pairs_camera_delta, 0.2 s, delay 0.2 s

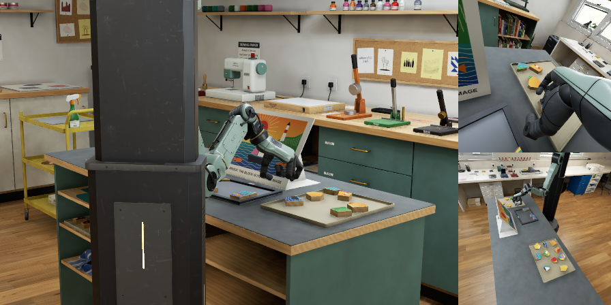R 173 91 2240, 2 91 40, 99 5 -17, 34, tips 20 19 134, 21 92 135, 8 52 90, -13 48 80. Base. Camera 599, 0 -98 -20

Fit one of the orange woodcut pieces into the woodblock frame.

position x=+45 y=+0 z=-2 rotation rx=+3.0 ry=+27.3 rz=+3.2 grip=-1 thumb thumb_x=+0 thumb_y=+0 thumb_z=+0 index index_x=+0 index_y=+0 index_z=+0 middle middle_x=+0 middle_y=+0 middle_z=+0 ring ring_x=+0 ring_y=+0 ring_z=+0
